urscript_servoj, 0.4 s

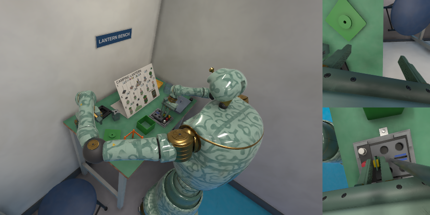R joints 61 39 -71 101 106 -87 -25, 436 -103 51, -10 41 -91, 97 26 1, 19. L joints 79 60 -71 83 117 -111 57, 522 417 146, 0 -1 -100, 0 100 -1, 110. Torso joints 323. Base. Camera -92 611 923, 46 -57 -67, -63 -75 20
servoj([1.0605, 0.6841, -1.2391, 1.7702, 1.8462, -1.5116, -0.4388]) # right
rq_move(211) # right
servoj([1.3749, 1.0416, -1.2414, 1.4447, 2.0338, -1.9328, 0.9989]) # left
rq_move(0) # left
set_torso([0.323])
set_base([0.000, 0.000, 0.0000])

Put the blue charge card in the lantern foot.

servoj([1.1174, 0.7347, -1.2238, 1.8156, 1.9300, -1.5601, -0.4131]) # right
rq_move(202) # right
set_base([0.000, 0.000, -0.0001])
